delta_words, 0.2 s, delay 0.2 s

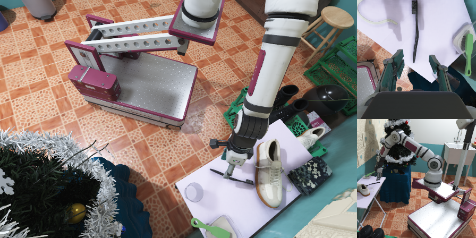R 242 613 104, 7 96 -27, -26 -25 -93, 61. Camera 1305, 9 90 42, 99 -10 0

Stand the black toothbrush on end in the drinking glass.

R right 18 down 10 near 12 tipaway 2 close 2
